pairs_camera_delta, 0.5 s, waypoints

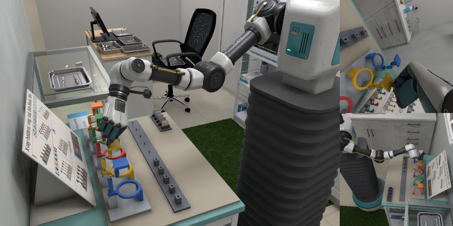R -191 91 879, -47 85 23, 37 43 -82, 0, tips 21 44 81, 18 44 123, 6 44 74, -10 41 66, -22 39 60. Base. Camera 686, -1 -88 -48

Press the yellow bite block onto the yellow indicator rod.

position x=-2 y=-10 z=-3 rotation rx=+0.9 ry=+0.6 rz=-1.2 thumb thumb_x=+1 thumb_y=+1 thumb_z=+1 index index_x=-1 index_y=+9 index_z=+3 middle middle_x=+1 middle_y=+0 middle_z=+0 ring ring_x=+0 ring_y=+0 ring_z=+1 little little_x=+0 little_y=+0 little_z=+0 | base forward=+0 left=+0 turn_left=+0.0
